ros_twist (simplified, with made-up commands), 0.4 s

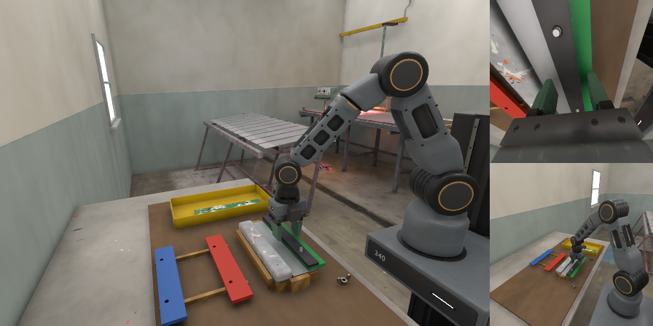R 410 -176 985, 0 0 -100, -100 -1 0, 52. Base. Camera 746 401 1404, -33 -89 -30, -93 36 -3

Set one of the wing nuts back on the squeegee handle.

twist: {linear: {x: -0.040, y: -0.111, z: 0.063}, angular: {x: 0.00, y: 0.00, z: 0.00}}
gripper: {position: 0.052}
cmd_vel: {linear: {x: 0.000, y: 0.000}, angular: {z: 0.000}}
